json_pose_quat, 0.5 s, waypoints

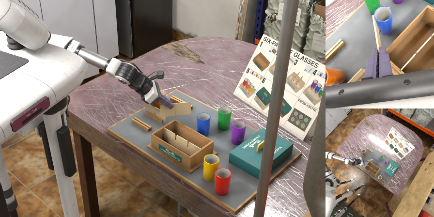R 643 -237 159, 45 -56 -70, -78 -63 0, 2. Base. Camera -666 -967 1175, 71 41 -57, 50 -87 -1
{"arm": {"position": [0.643, -0.237, 0.159], "rotation": [0.167, 0.831, -0.398, 0.350], "gripper": 0.002}, "base": [0.000, 0.000, 0.000]}

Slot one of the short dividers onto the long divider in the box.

{"arm": {"position": [0.566, -0.291, 0.155], "rotation": [0.051, 0.910, -0.127, 0.391], "gripper": 0.000}}
